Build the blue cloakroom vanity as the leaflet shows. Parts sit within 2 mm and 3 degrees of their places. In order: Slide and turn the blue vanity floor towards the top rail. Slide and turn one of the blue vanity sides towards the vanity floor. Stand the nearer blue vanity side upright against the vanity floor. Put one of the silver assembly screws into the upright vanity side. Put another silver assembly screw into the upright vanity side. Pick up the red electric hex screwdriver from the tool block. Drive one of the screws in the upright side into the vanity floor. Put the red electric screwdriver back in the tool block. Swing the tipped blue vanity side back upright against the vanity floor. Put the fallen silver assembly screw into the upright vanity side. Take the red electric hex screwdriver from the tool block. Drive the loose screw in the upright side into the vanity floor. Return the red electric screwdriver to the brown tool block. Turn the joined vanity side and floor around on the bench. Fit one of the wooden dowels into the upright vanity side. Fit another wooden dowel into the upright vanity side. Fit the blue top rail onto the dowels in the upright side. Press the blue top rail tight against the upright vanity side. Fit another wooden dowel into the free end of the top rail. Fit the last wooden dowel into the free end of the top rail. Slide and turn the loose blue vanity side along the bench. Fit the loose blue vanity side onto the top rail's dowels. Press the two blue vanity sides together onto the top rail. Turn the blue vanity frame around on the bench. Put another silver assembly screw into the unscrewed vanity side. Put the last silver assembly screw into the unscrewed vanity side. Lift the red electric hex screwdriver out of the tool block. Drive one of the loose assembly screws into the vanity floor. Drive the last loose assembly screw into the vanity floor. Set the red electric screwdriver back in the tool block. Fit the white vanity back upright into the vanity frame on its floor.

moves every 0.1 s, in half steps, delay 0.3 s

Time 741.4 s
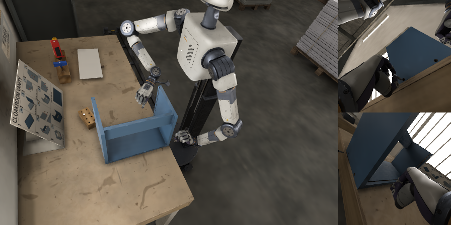C550 R501740459482588457466453418000t521544580i517546624m506543574r490540566l478539560e469674558 L550754415408491461492600497000t517463606i519446608m506456567r490458560l479459554e623711413

hold
L497500499500502500500
hold
hold
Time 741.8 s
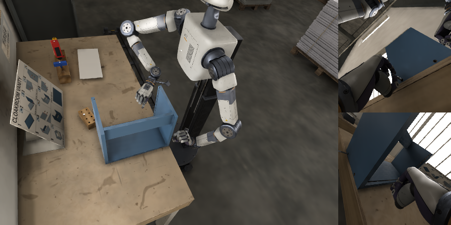C550 R501740459482588457466453418000t521544580i517546624m506543574r490540566l478539560e469674558 L548753415407490464490599496000t517463606i519446608m506456567r490458560l479459554e622711412

L496502498499498503500
L491502494
L489500493499498503500
L490500495
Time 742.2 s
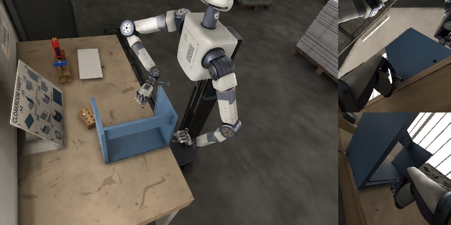C550 R501740459482588457466453418000t521544580i517546624m506543574r490540566l478539560e469674558 L548753415407489464490599496000t517463606i519446608m506456567r490458560l479459554e621712412

L491500496
L491500496
L493500497
hold
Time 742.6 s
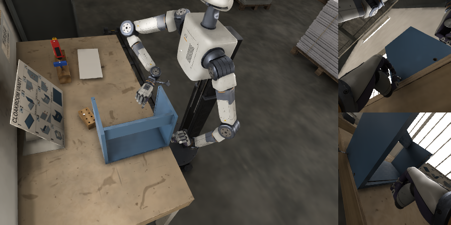C550 R501740459482588457466453418000t521544580i517546624m506544574r490540566l478539560e469674558 L546753413408488463489599496000t517463606i519446608m506456567r490458560l479459554e620712412

hold
hold
hold
hold
L498500501
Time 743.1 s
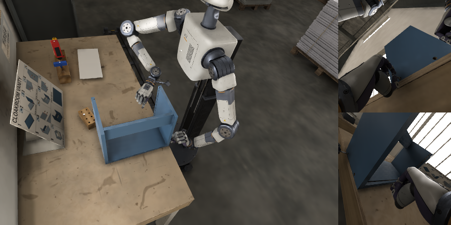C550 R501740459482588457466453418000t521544580i517546624m506544574r490540566l478539560e469674558 L545753413408488463489599496000t517463606i519446608m506456567r490458560l479459554e619713412

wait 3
L496500498
L491500496
L491500496
L491500496
L493500497
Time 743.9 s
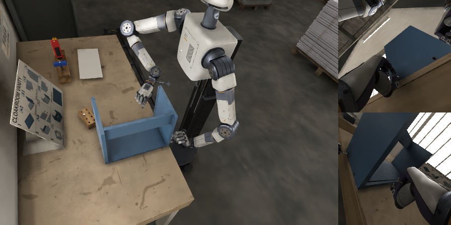C550 R501740459482588457466453418000t521544580i517546624m506544574r490540566l478539560e469674558 L544753413408488463489599496000t517463606i519446608m506456567r490458560l479459554e619713412

L493500497
hold
hold
Lt501498500
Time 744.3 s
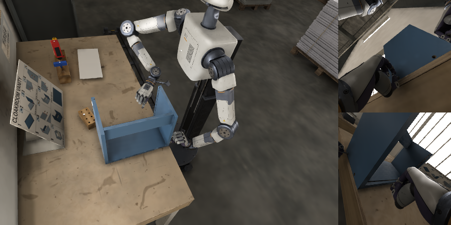C550 R501740459482588457466453418000t521544580i517546624m506544574r490540566l478539560e469674558 L543753412408488463489599496000t517463605i519446608m506456567r490458560l479459554e618713412

hold
Lt501497499
Lt500499499i500502499
Lt499500500i500501500
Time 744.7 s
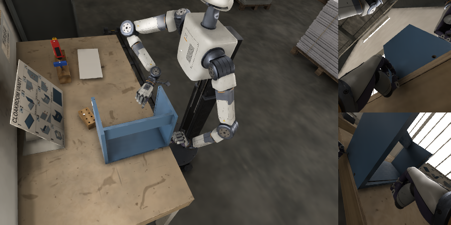C550 R501740459482588457466453418000t521544580i517546624m506544574r490540566l478539560e469674558 L543753412408488463489599496000t517464606i519446608m506456567r490458560l479459554e618713411

Lt500502500i500498500
Lt500505502i499495500
Lt500508500i499490499m500500502r500501501l500501501
Lt500507500r500500502
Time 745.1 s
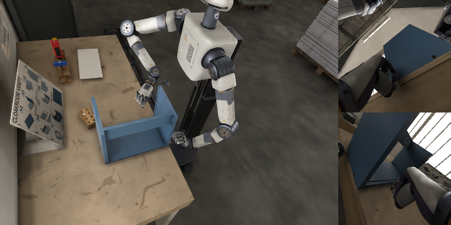C550 R501740459482588457466453418000t521544580i517546624m506543574r490540566l478539560e469674558 L543753412408488463489599496000t517464606i519445608m506456568r490458560l479459554e618713411

Lt500502500m500500502r500500502l500500502
L500500500t501499500i500499500m500501504r500500502l500500502
Lm500501504r500500502
Lm500500503r500500502l500500502
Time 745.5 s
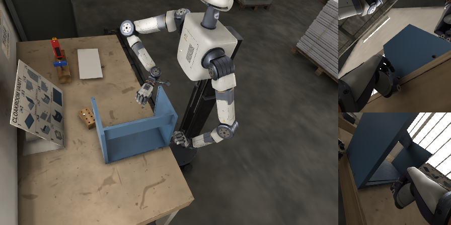C550 R501740459482588457466453418000t521544580i517546624m506544574r490540566l478539560e469674558 L542753412408488463489599496011t517472606i518436607m506456569r490458562l478460556e618713411

Lr500500502
Lm500500501
L510500505r500501501l501500501
L529500512r500501501
L552500522l500501501
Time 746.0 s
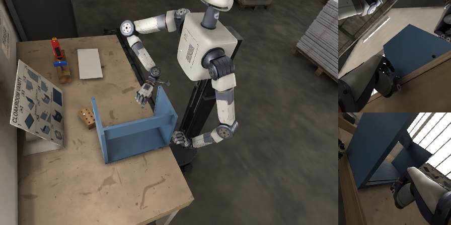C550 R501740459482588457466453418000t521544580i517546624m506544574r490540566l478539560e469674558 L542753412408488463489599496009t518470606i518436607m507457574r490459565l478460558e618713411

L569500530e537490521
L562500527e540492529
L534500516e524496523
Ll501500500
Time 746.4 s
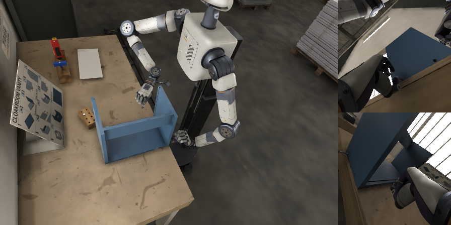C550 R501740458482588457466453418000t521544580i517546624m506544574r490540566l478539560e469674558 L551753416408488463489599496009t518470606i518436607m507457574r490460566l478461560e623712413

hold
hold
hold
hold
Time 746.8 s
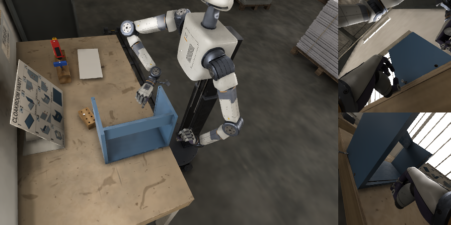C550 R501740459482588457466453418000t521544580i517546624m506544574r490540566l478539560e469674558 L556753418408488463489599496009t518470606i518436607m507457574r490460566l479461560e626711416

B500496500
B500488500
B501476500
B501464500
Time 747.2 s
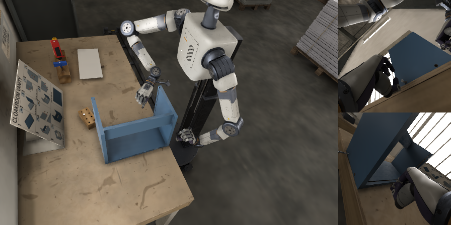C550 R501740459482588457466453418000t521544580i517546624m506544574r490540566l478539560e469674558 L556754418408488463489599496009t518470606i518436607m507457574r490460566l479461560e626711416

B501453500
L499498506 B502445500
B503438500
B502434500
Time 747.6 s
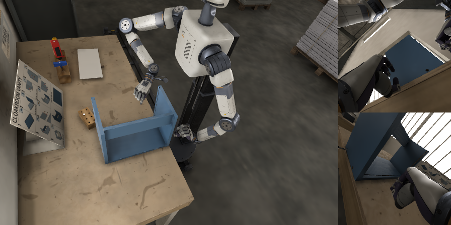C550 R495740471482588457466453418000t521544580i517546624m506544574r490540566l478539560e463674571 L550754430408488463489599496009t518470606i518436607m507457574r490460566l479461560e620711429

B502433500
B503435501
B502438501
B501444500
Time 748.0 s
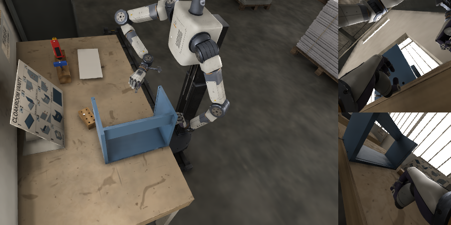C550 R484740496482588457466453418000t521544580i517546624m506544574r490540566l478539560e453674595 L539754455408488463489599496009t518470606i518436607m507457574r490460566l479461560e609711454

B502453500
B502465500
L501502494500500500500 B501476500
B500488500
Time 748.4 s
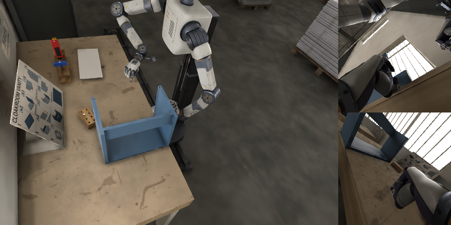C550 R475740519482588456466453419000t521544580i517546624m506544574r490540566l478539560e443674617 L530753478408488463489599496009t518470606i518436607m507457574r490460566l479461560e600711476

hold
hold
hold
hold
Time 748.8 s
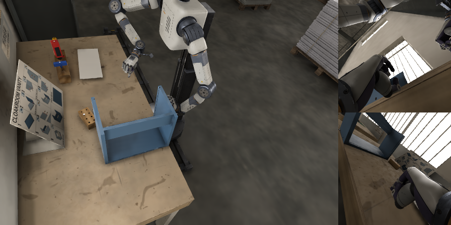C550 R472740525482588457466453418000t521544580i517546624m506544574r490540566l478539560e440674623 L527753484408488463489599495009t518470606i518436607m507457574r490460566l479461560e597711482

hold
hold
hold
hold
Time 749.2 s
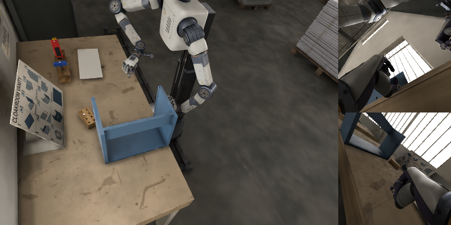C550 R472740524482588457466453418000t521544580i517546624m506544574r490540566l478539560e440674623 L528754483408488463489599496009t518470606i518436607m507457574r490460566l479461560e597711482

hold
hold
L484488494501494494500
L465476486505488490500
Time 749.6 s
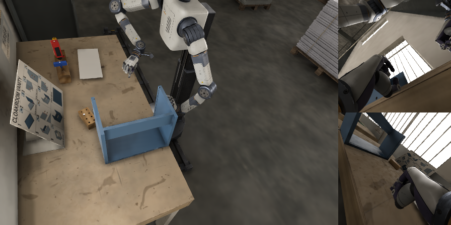C550 R472740524482588457466453418000t521544580i517546624m506543574r490540566l478539560e440674623 L528754483408488463489599496009t518470606i518436607m507457574r490460566l479461560e597711482

L442460475508480483500
L427450471509474477500
L419444466510470475500
L420444468509470473500
